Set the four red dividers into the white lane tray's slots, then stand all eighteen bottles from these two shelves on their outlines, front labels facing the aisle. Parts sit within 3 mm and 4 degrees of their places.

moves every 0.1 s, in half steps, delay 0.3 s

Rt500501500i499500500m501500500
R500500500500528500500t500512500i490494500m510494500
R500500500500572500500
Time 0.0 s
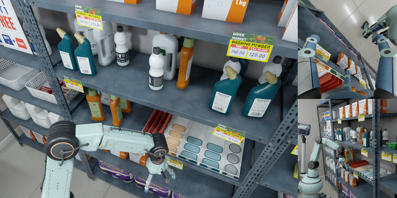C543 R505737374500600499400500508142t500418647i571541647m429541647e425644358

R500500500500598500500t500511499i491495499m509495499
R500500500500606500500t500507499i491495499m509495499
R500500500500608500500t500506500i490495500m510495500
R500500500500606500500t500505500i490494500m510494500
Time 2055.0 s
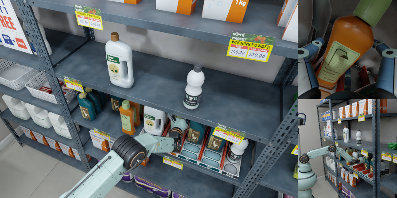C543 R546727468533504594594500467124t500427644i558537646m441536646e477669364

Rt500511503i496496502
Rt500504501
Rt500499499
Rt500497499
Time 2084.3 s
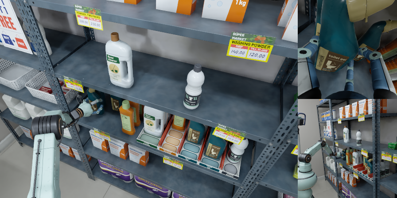C543 R415736499552525582584501446074t500423646i519521648m482523648e397662386

hold
R498498502
R498494502
R498488500
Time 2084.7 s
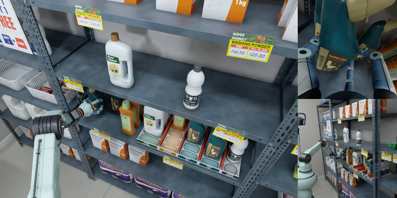C543 R415736499552525582584501446074t500423646i519521647m483523648e398662386

R498480500
R500472500
R500470500
R500478500
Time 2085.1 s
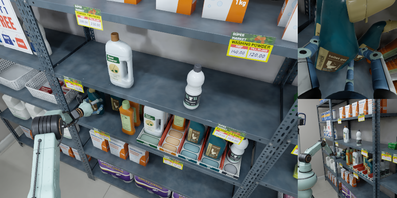C543 R415736499552526582584500446074t500422646i519521647m482523648e398662386

R500490500500500502500
hold
hold
R513496477
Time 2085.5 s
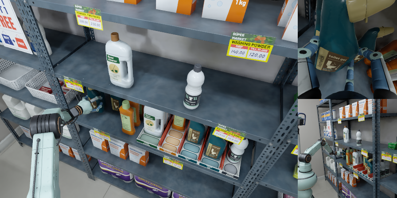C543 R415731500552525582584500446074t500422646i519521647m482523648e398659384

R527492457
R543488436
R555488420
R560490412
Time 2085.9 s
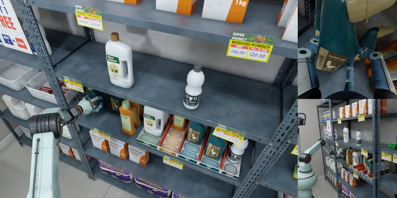C543 R416731498552526582584500446074t500422646i519521647m482523648e399657384

R560490410500500500500
R562490408
R562488408
R564488410502500500500
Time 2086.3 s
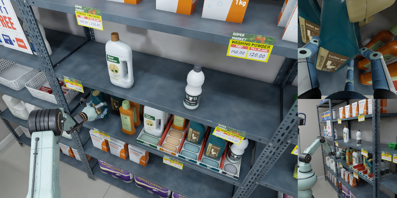C543 R425729484551526582585501447074t500422646i519521647m482523648e405644378

R568488415
R571490421
R572490429
R579488438
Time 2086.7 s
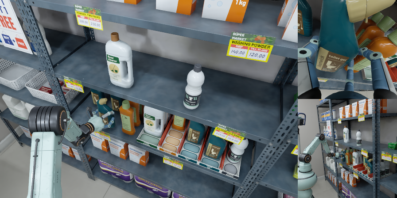C543 R440727462550526583585501448074t500422646i519521647m482523648e413634371

R586488447500500502500
R594488454
R599488461500502500500
R600488467
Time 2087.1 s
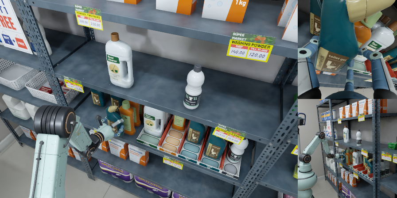C543 R456725446550526583585501448074t500422646i519521647m482523648e423628365

R602486471
R604486471
R602488473
R597488476
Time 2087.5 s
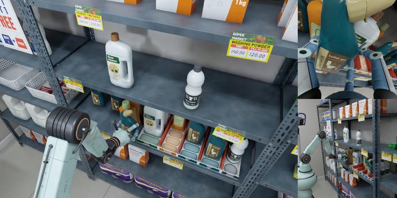C543 R477723437550527582585500448074t500422646i519521647m482523648e436625358

R591490478
R583492479
R579492480502502502500
R581492481
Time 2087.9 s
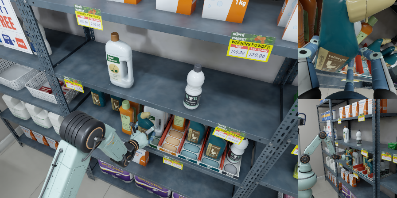C543 R497721432550526582585500448074t500422646i519521647m482523648e448625352

R583492481500502500500
R587494479
R589494478
R591498478
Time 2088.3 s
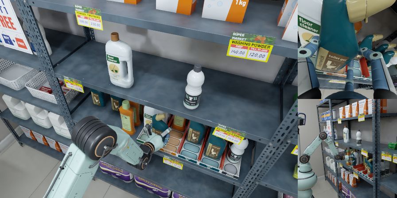C543 R518719427551527582585501447074t500422646i519521647m482523648e457626348

R589500480
R583504481
R576508482
R564518487
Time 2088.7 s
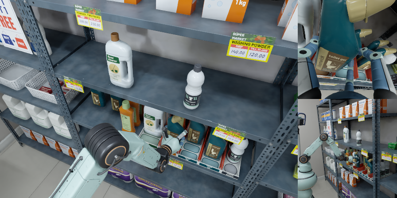C543 R538719422551527582585500447074t500422646i519521647m482523648e466630344

R551526496
R537536510
R526542523
R515540528
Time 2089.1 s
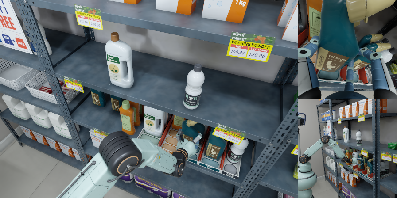C543 R555722418551527581585500447074t500422646i519521647m482523648e476637341

R510532523
R505516513
R500502504
hold
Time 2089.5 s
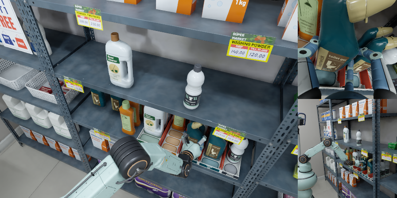C543 R562731423551527581585500447074t500422646i519521647m482523648e481647345

hold
hold
hold
hold
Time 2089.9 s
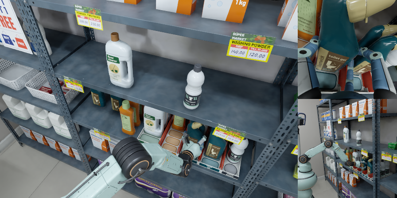C543 R563733424552527581584500446074t500422646i519521647m482523648e482650346

hold
hold
R498496498
hold
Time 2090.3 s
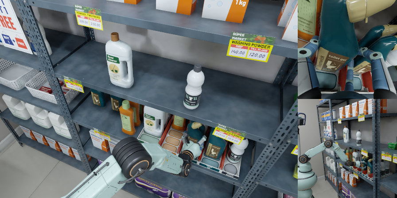C543 R563733424552527581584500446074t500422646i519521647m482523648e482650346

hold
hold
R504502504502498502500
R507506509502496502500
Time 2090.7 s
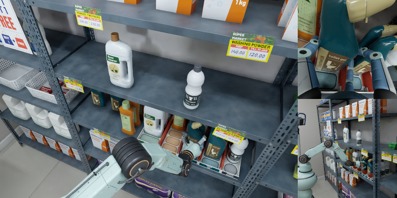C543 R562733424552527581584500446074t500422646i519521647m482523648e482650346

R507508509500496500500
R503506506
R500502502
R500498500
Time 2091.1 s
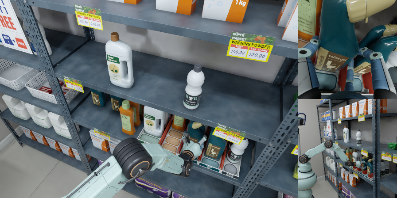C543 R563734425550527582585501448074t500422646i519521647m482523648e483651346

hold
hold
hold
hold
hold
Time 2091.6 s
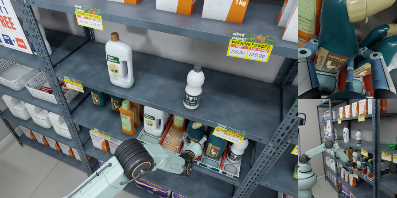C543 R564735426550527582586500448074t500422646i519521647m482523648e483653347

R498498500
R498500500
R500502500
hold
R500500498
R498498498
hold
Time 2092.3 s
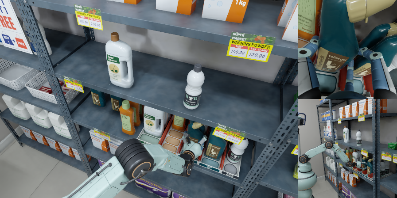C543 R564736426550527582586500448074t500422646i519521647m482523648e484653347

hold
Rt500496501i505499500m496498500
Rt500492498i513506500m486505500
Rt500491498i513504500m486504500
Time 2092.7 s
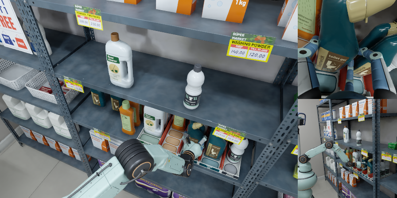C543 R564736426550527582586500448074t500422646i519521647m482523648e484653347

Rt500488494i514504499m486504499
R500504500t500489495i510504499m488506499
Rt500491496i506500500m493501500
Ri503498500m496497500
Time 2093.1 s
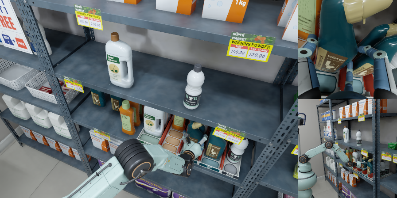C543 R564735426550527583586500448093t500413644i529524647m471526648e484653347

Rt500499500i501496500m498495500
Rt500502501m499496499
Rt500503501i500498500
Rm500499500
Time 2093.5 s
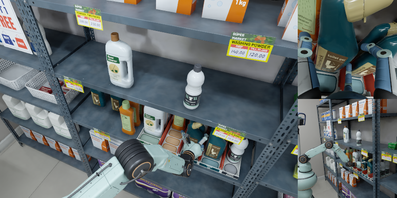C543 R564736426550527583586500448110t500402639i537525647m462526647e484653347

Ri500499500m500499500
R498500498
R494496481
R488494462
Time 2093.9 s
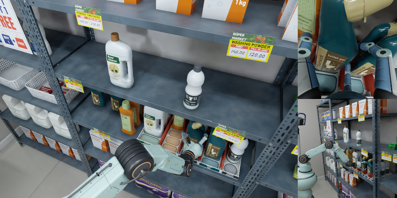C543 R564736426550527583586500448106t500405640i537522647m461524647e484653347

R475494451
R461498453
R439500473
R416502493
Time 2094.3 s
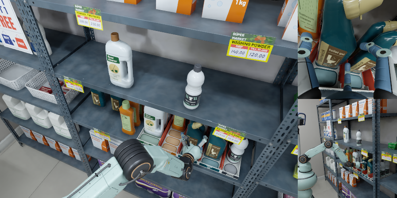C543 R562735421550527583586500448106t500405640i537522647m461523647e483651345

R404502512
R403500522
R411502524
R417502525
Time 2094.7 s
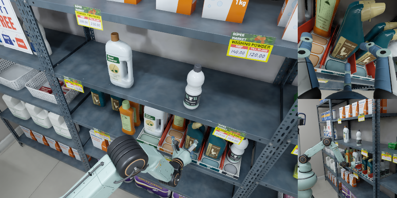C543 R546735416550527583586501448106t500405640i537522647m461523647e479644344

R414502529
R406504530500500500500
R402502534
R402502534
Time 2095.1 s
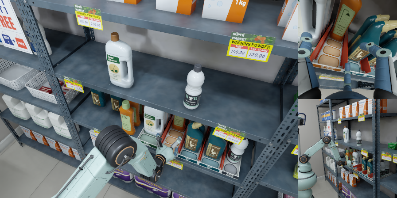C543 R529735421550527583586501448106t500405640i537522647m461523647e470639350

R404504532
R406502532500500498500
R406502534
R404502536500502500500
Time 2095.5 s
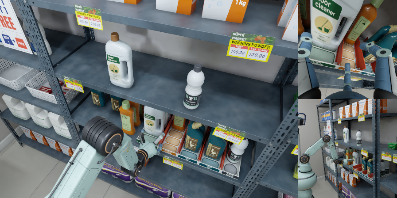C543 R505736429550527583586501448106t500405640i538522647m461523647e459637358

R402504535
R404504536
R403502538
R405502540
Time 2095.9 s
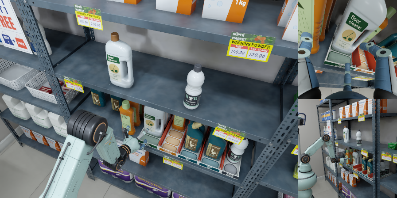C543 R484736437551526582585500447106t500405640i538522647m461523647e445636366

R407504544
R408502548500500500500
R418502551
R427502556500500500500
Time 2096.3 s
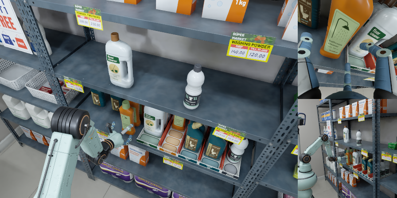C543 R463737445551526582585500447106t500405640i538522647m461523647e430637372

R444500566
R459500576500500500500
R477500582
R491500585
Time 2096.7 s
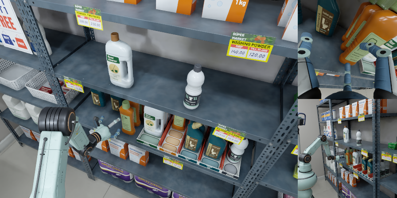C543 R445737458551526582585500447106t500405640i538522647m461523647e417640376

R500500570
R505498547
R506498521
hold
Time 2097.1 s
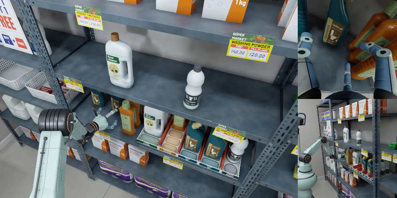C543 R441737476552526582584500446106t500405640i538522647m461523647e413646380

R502500500
hold
Rt500503502i492495500m508495500
Rt500489493i488493501m512493501
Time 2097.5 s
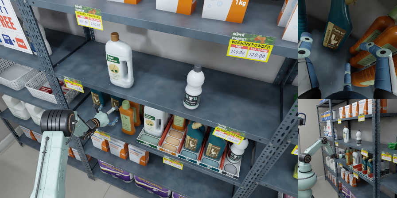C543 R442737480551526582585500447106t500405640i538522647m461523647e413649381

Rt500482487i488493501m512493501
Rt500482485i488493500m512493500
Ri490494499m511493499
Rt500496496
Rt500497497
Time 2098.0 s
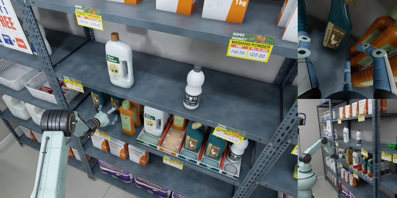C543 R442737480551526582585500447098t500396635i528516648m471517648e413649381

hold
hold
hold
hold
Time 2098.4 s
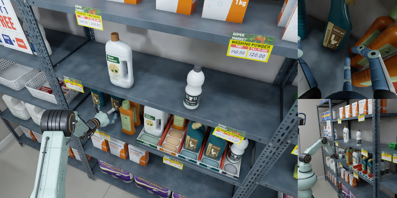C543 R442737480551526582585500447089t500386625i519511647m481511647e413649381

hold
R500502500
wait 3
R508500517
R518500534500502500500
R525500545500504500500
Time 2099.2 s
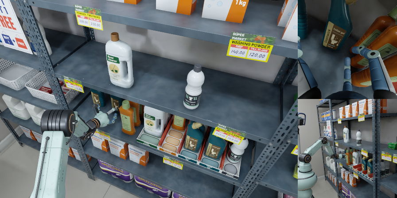C543 R442737480551526582585500447088t500386625i518511647m482511647e413649381

R527498551500504500500
R527498549
R525498545500502500500
R526500541
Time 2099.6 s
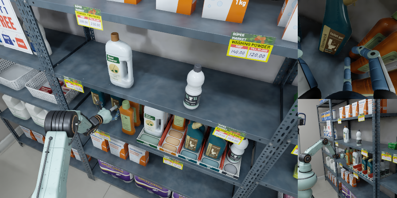C543 R446737488553526581584500445088t500386625i518511647m482511647e415652383

R524500537
R521498532
R517500526
R511500513
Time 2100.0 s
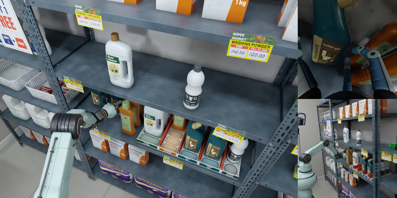C543 R452737498554526580583500444088t500386625i518511647m482511647e417659386

hold
R498500500
hold
hold
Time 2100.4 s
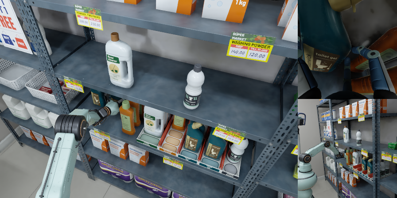C543 R456737502554526580583500444088t500386625i518511647m482511647e419663387

hold
Rt500531520
Rt500532520
Rt500534518
Rt500538511
Rt500540509i499495499m501493499
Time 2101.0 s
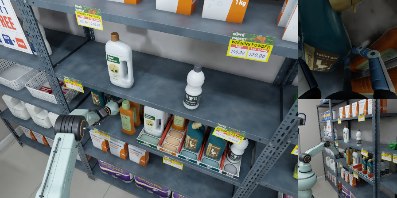C543 R455737502554526580583500444085t500390629i518511647m482511647e419663387

Rt500540506i499489498m501485497
Rt500538504i497480496m504479495
Rt500533505i494478494m506478494
Rt500528506i493478494
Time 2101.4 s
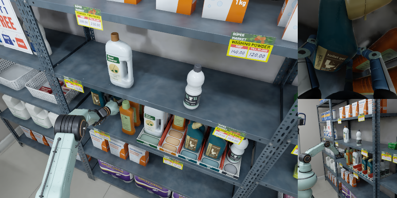C543 R455737502554526580583500444074t500420645i519519648m482521648e419663387

hold
hold
hold
R500498502
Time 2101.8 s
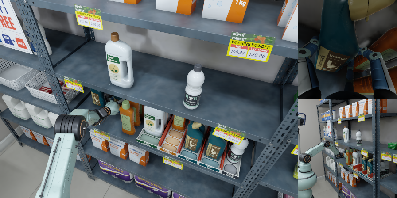C543 R455737502554526580583500444074t500422646i519521648m482522648e419663387

R500494500
R498488500
R498480500
R500472500502500500500
